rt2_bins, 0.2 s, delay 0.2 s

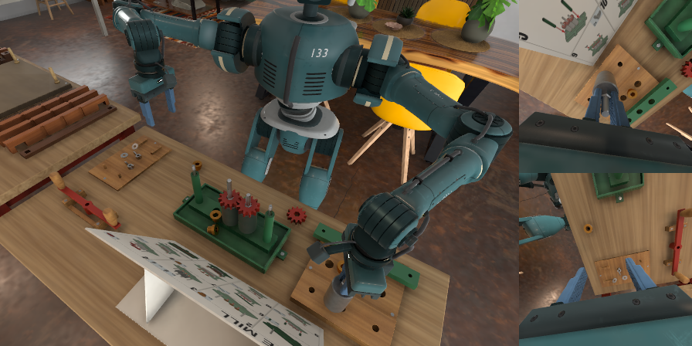R 331 -305 1016, 1 0 -100, 99 -16 1, 70. L 567 272 950, 0 0 -100, -96 -28 0, 16. Base. Camera 846 181 1475, -66 -24 -72, -38 92 5

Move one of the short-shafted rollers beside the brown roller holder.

0 128 128 128 128 128 128 92 127 135 126 128 127 128 255 128 128 128
